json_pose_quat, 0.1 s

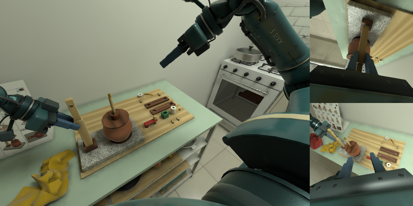R 399 -281 390, 57 41 -71, 58 -82 0, 50. L 500 39 190, -3 -60 -80, 100 0 -4, 21. Base. Head -32 39. Camera 102 -46 520, 66 -42 -63, -54 -84 0
{"right": {"position": [0.399, -0.281, 0.390], "rotation": [0.115, -0.881, -0.280, -0.362], "gripper": 0.050}, "left": {"position": [0.500, 0.039, 0.190], "rotation": [0.210, 0.665, 0.676, -0.235], "gripper": 0.021}, "base": [0.000, 0.000, 0.000], "head": [-0.565, 0.676]}

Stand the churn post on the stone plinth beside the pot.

{"right": {"position": [0.399, -0.282, 0.390]}, "left": {"position": [0.501, 0.039, 0.187], "gripper": 0.000}}
